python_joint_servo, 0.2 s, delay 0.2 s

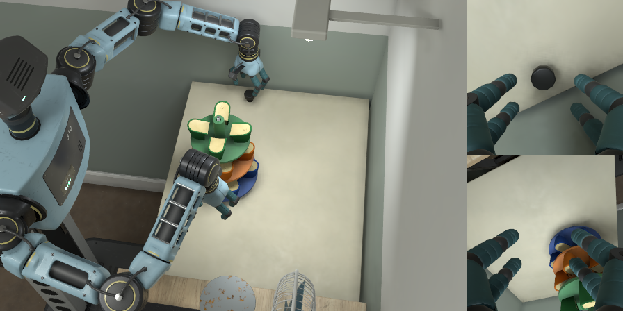R joints 76 18 -65 95 -103 101 93, 464 3 259, 6 16 -99, -93 36 0, 55, tips 19 -36 131, 19 36 131, -19 36 131, -19 -36 131. L joints 70 72 -87 68 -90 73 146, 464 539 77, -1 0 -100, -87 49 1, 60, tips 18 39 131, 19 -38 131, -19 -39 131, -19 38 130. Torso joints 758. Base. Camera 671 -664 1537, -12 53 -84, 99 16 -4
right.servo_j([1.331, 0.319, -1.139, 1.667, -1.792, 1.766, 1.621])
right.gripper.move(0.055)
right.move_thumb(0.019, -0.036, 0.131)
right.move_index(0.019, 0.036, 0.131)
right.move_middle(-0.019, 0.036, 0.131)
right.move_ring(-0.019, -0.036, 0.131)
left.servo_j([1.222, 1.256, -1.522, 1.185, -1.565, 1.273, 2.551])
left.gripper.move(0.060)
left.move_thumb(0.018, 0.039, 0.131)
left.move_index(0.019, -0.038, 0.131)
left.move_middle(-0.019, -0.039, 0.131)
left.move_ring(-0.019, 0.038, 0.130)
torso.move(0.758)
base.move(0.000, 0.000, 0.000)

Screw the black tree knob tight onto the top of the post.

right.gripper.move(0.056)
left.servo_j([1.211, 1.249, -1.524, 1.181, -1.562, 1.253, 2.551])
left.gripper.move(0.049)
left.move_thumb(0.018, 0.035, 0.131)
left.move_index(0.019, -0.033, 0.131)
left.move_middle(-0.019, -0.034, 0.131)
left.move_ring(-0.019, 0.033, 0.130)
